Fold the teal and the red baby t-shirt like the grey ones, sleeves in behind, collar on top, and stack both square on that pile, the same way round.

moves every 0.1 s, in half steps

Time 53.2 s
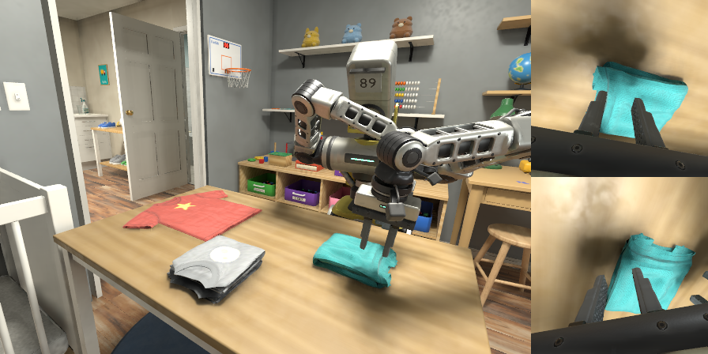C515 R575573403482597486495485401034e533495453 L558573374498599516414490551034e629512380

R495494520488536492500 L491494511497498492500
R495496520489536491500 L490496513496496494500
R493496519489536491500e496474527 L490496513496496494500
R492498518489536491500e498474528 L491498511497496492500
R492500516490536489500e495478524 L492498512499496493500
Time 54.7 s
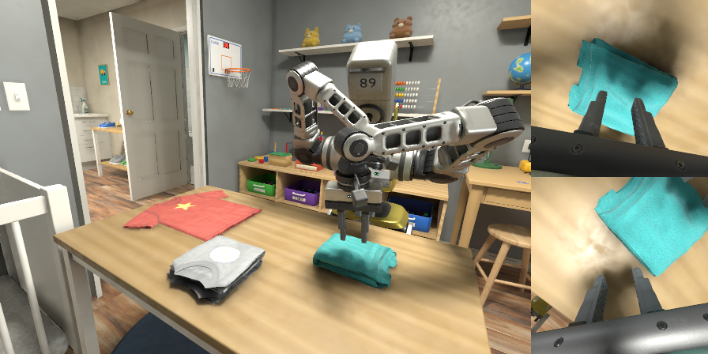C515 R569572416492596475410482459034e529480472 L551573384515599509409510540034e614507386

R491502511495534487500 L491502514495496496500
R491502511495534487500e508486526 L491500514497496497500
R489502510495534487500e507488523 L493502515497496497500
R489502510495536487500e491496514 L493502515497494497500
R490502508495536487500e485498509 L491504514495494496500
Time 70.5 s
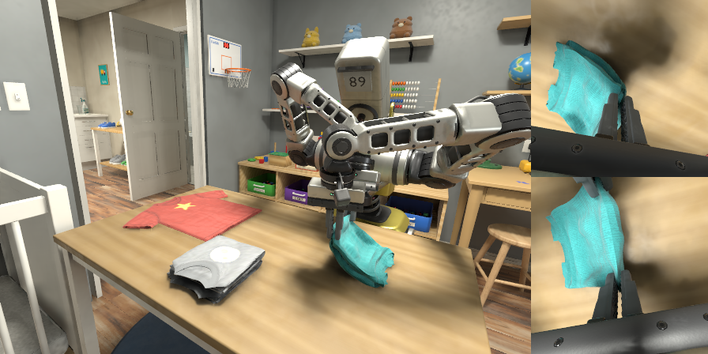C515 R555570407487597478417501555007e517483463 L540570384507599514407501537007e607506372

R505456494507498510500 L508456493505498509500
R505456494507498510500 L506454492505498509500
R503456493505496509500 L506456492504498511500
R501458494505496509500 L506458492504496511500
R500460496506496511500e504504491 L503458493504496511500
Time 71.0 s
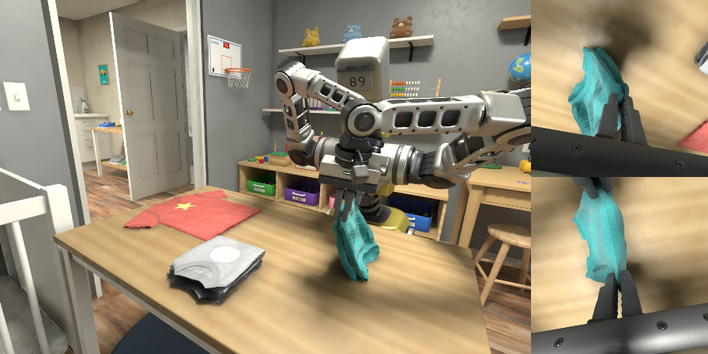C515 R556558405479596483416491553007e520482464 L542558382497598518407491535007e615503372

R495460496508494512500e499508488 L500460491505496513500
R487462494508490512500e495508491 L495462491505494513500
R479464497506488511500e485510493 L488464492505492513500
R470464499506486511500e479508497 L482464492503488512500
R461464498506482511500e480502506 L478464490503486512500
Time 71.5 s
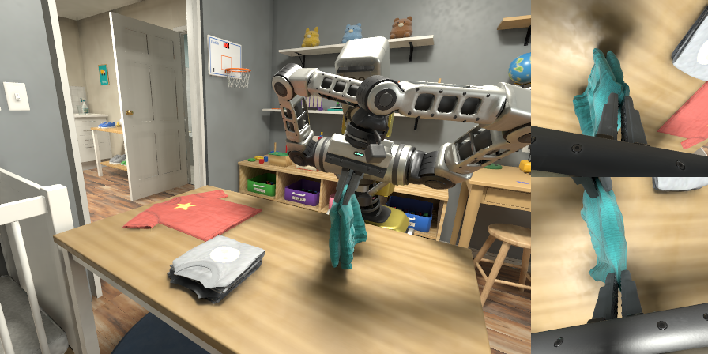C515 R552548405470594486413479544007e517484462 L540548380484596521407478528007e620502372

R457466498505478513500e481498513 L476466491505484513500
R453470498505476513500 L474470490504482515500
R449476496504476515500 L470476488502480514500
R445480495504474515500 L468480488500480513500
R442482493504472515500 L466484489500480513500
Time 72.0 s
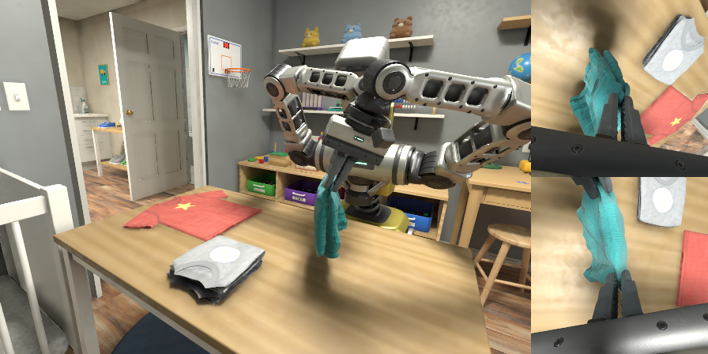C515 R539540404462591482409466522007e511484466 L532540377469593520407466512007e620501373

R434486490502472514500 L462486487501478516500
R426488488502470514500 L457488484501476516500
R421488486501468516500 L451488482500474515500e484488510
R416490481500466515500 L448490483498474514500
R414492480498464514500 L448490483498474514500
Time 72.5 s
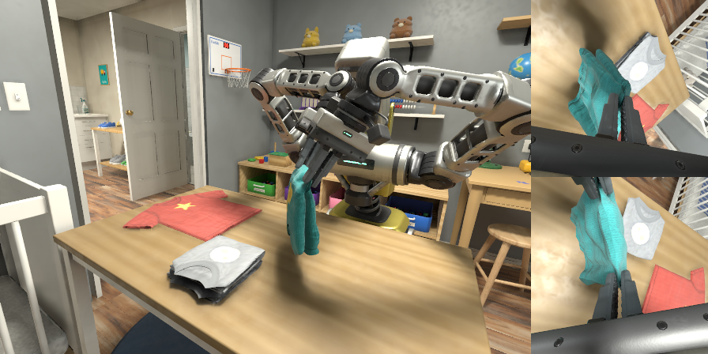C515 R519537400456585472412453496007e499487473 L520537373452587511412453491006e617499374

R415494479499466513500 L447494482499474513500
R414496476499466513500 L447498482499474513500
R414498471496466514500e454526534 L445500481497474512500
R412500471496464514500 L443500480496476514500
R412498471497464512500 L442500482494476513500
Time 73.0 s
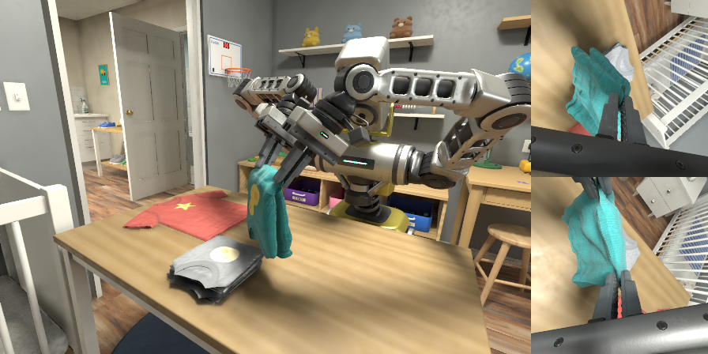C515 R495536394458579456423443470007e485494482 L505536368442581496422443473006e609497378

R410500465495464511500 L440500481495476511490
R413500464493466510500 L440498481496476509500
R418500462494468508500 L444500479496476509500
R427498462494470508500 L450500479494478508500
R438500463495472506500 L456500480494482508500
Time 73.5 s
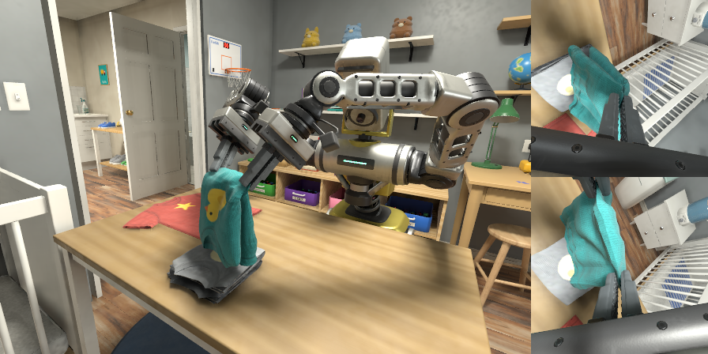C515 R472536384468574441440436452006e475506486 L490536363438576480435436460005e596497384

R446500464495476506500 L462500478497484507500
R451500464495480506500 L464502477497484505500
R454502466496480505500e497516483 L466504478496486505500
R458504467497482503500e498518481 L467504480496486505500
R462504467496484505500 L472504480498488504500
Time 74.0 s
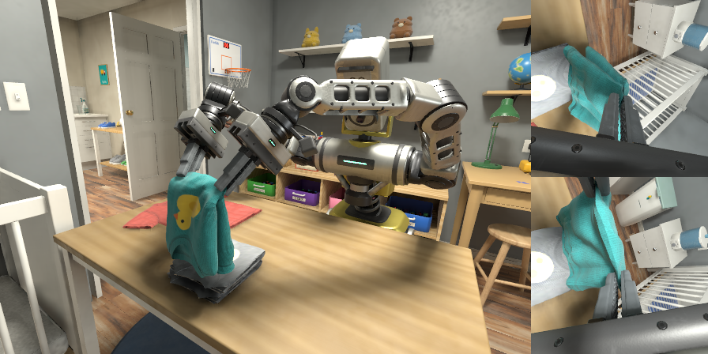C515 R460536375477571433452432445006e473512482 L481537358438572470443431454005e585500389

R467506467497484503500 L474504479498488504500
R470506469497486503500 L478506477497490503500
R479506475 L482506481497492503500
R490504489499496502500
R499500497
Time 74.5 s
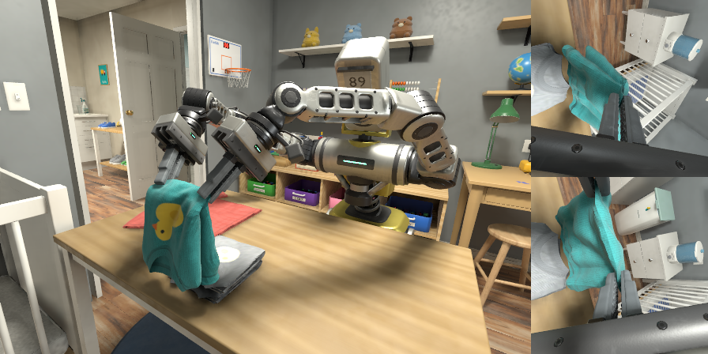C515 R452538368483568429460429441006e473517476 L475538352439570462449429451005e578505391

hold
hold
hold
hold
hold
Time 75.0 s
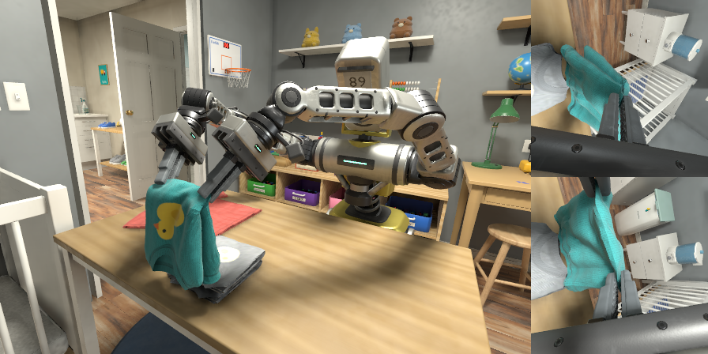C515 R452538368483568429461429441006e473517476 L475538352439570462449429451005e578505391

hold
hold
hold
hold
hold
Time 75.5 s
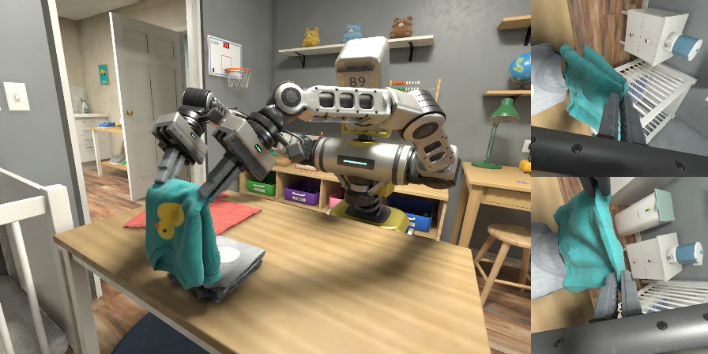C515 R452538368483568429461429441006e473517476 L475538352439570462449429451005e579505391

hold
hold
hold
hold
hold
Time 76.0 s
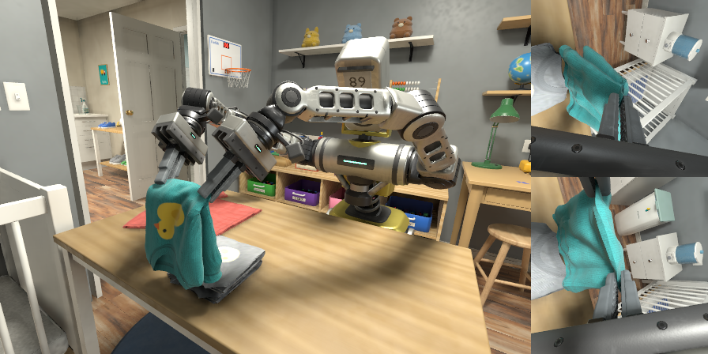C515 R452538368483568429460429441006e473517476 L475538352439570462449429451005e579505391

hold
hold
hold
hold
hold
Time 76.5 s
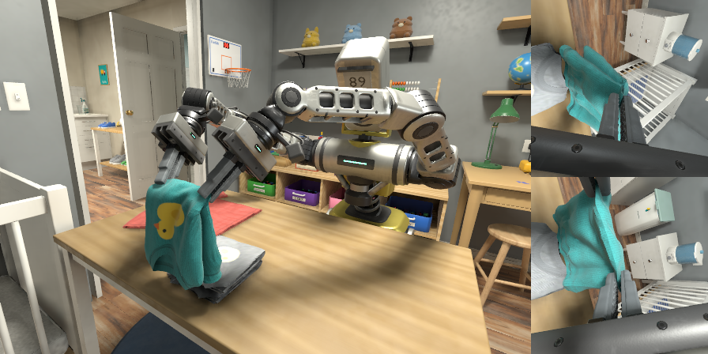C515 R452538368483568429460429441006e473517476 L475538352439570462449429451005e579505391

R493516490497500501500 L493516490499500502500
R487532481497500503500 L486534483498500504500
R485540480497500503500 L484540482497500503500
R490534489497500503500 L491532487497500503500
R497526497 L498526495e501512489
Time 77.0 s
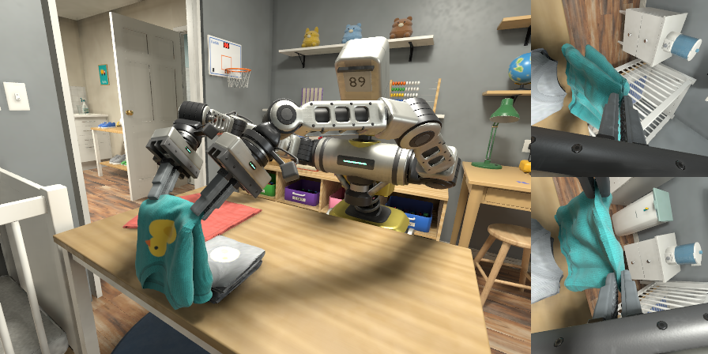C515 R450544364482566427461427443006e472520474 L473544349438568461450427452005e576509390

R500520500 L501522498e503508488
R507516510 L507516510503500499500
R512514521503500499500 L512512521503500497500
R518510528503500497500 L519508526503498497500
R519508531503500497500 L522510530504498495500
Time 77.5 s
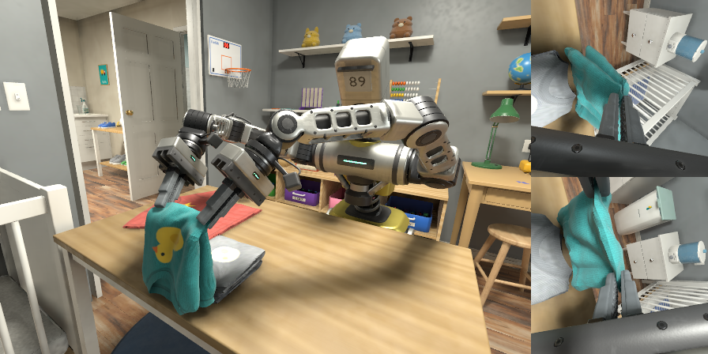C515 R452550368482567428461428443006e471521479 L475549353438569462450428451005e579507388

R521510532503498497500 L521512532505500494500
R521512532 L521512532504500495500
R521516532503500499500 L522514530506500496500
R523516532505500498500 L523514532506500496500
R523516532e497492531 L522518534505500494500
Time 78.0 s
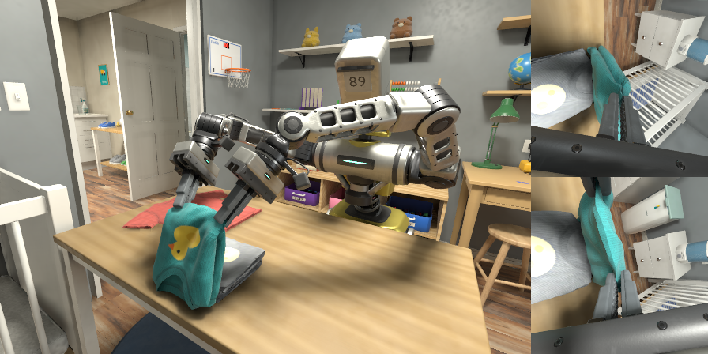C515 R458553377484570430460431440006e468521487 L481553361441573466447433448005e584501389

R522518534503500497500 L523518532505500494500
R522522534 L523522532505500494500
R523524532503500497500 L523524532507500494500
R523526532 L523528535508500493500
R522528534503500497500 L523528535508500493500
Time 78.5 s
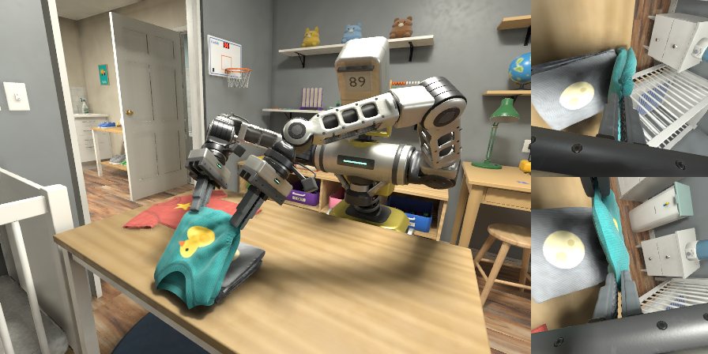C515 R464559386485571432458433439006e467521495 L487559370446578470443439445005e586498390

R523530532 L520528533505500494500
R521530532504500500500 L519530531505500494500
R518532528 L520530529507500494500
R519532526503498499500 L519530526507500494500
R517532525503498497500 L517530525505500494500
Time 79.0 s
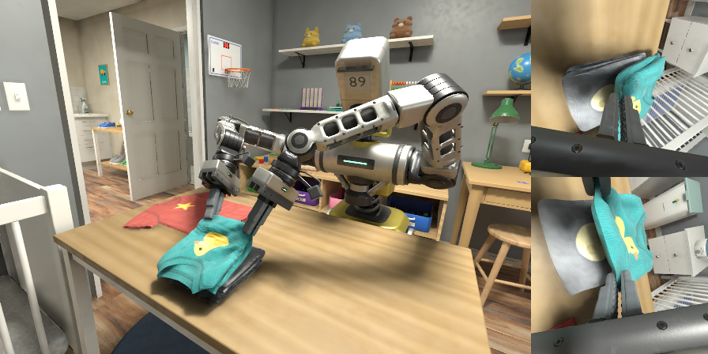C515 R469566393486573433458435437006e466524501 L492566378450582474440445442005e587496390

R515528525 L515530525505500494500
R513524519 L513526519504500495500
R510522516 L512524517503500497500
R509522515 L511522514
R509520513 L509518513501500498500
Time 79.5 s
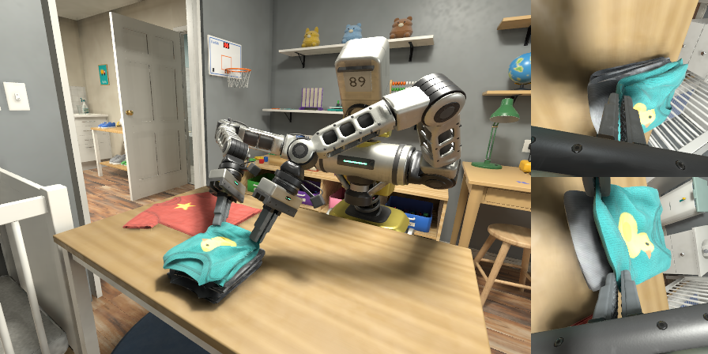C515 R473574399487574434457436436006e465527505 L496574383453585476438449440005e586496391

R508516510e500498509 L508516512
R505514509 L505514509
R502508505 L503508503
L502504501503500499500
hold
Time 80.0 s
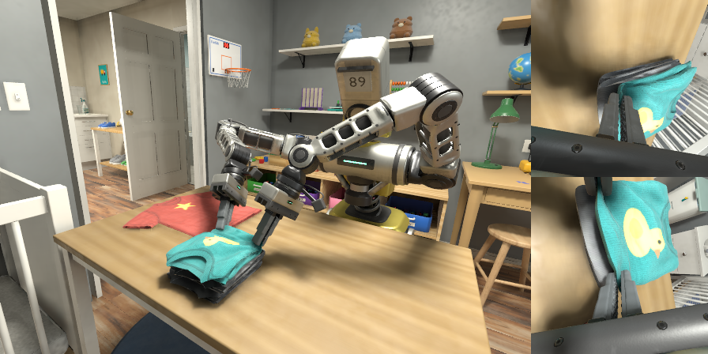C515 R474577401487574434457436436006e465527507 L497577385453585477438450440005e586496392

hold
hold
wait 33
R503502503 L503504503
R506506507 L506506507
R507508508 L507508510
